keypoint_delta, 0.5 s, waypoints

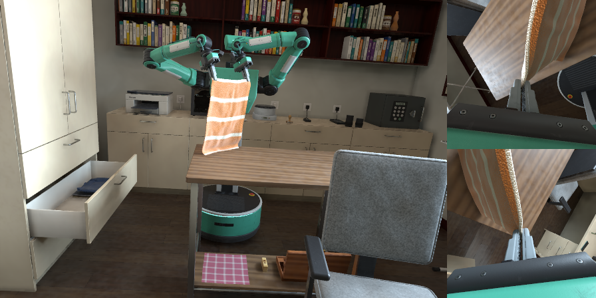R -47 46 1590, 33 88 -34, 61 -47 -63, 5. L 143 46 1773, 32 89 -34, -62 46 63, 4. Base. Camera 909, 2 26 97, 100 -6 0

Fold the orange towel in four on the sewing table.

R549544451485507514492506507 L549545452493502507488509512 B500500500
